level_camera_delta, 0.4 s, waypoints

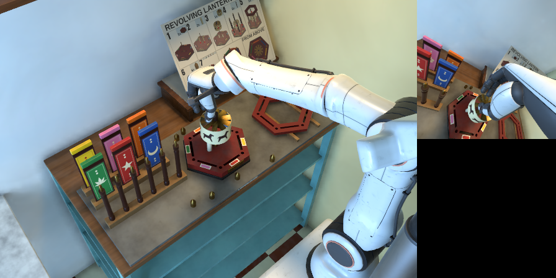R -33 882 879, 0 100 6, -47 -5 88, 28, tips 21 42 177, 34 91 178, 9 91 178, -14 56 94, -30 55 84. Base. Camera 1129, -2 75 66, 100 2 0

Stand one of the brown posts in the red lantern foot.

R416518418494478499501t500500500i500500500m500501500r500500500l500500500 B500500500
